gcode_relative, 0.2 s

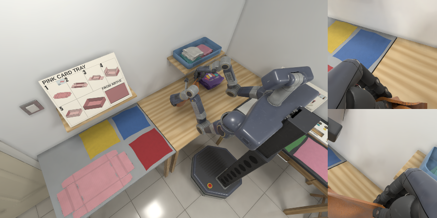R 520 36 353, 4 28 -96, 93 34 13, 0, tips 16 40 125, 22 53 126, 3 51 126, -13 46 121, -28 49 109. L 519 222 233, 20 -30 -93, -57 -81 14, 0, tips 14 -37 125, 21 -50 126, 4 -50 125, -13 -47 122, -27 -49 110. Base. Camera -64 766 1225, 47 -35 -81, -57 -82 2

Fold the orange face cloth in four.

G4 P0
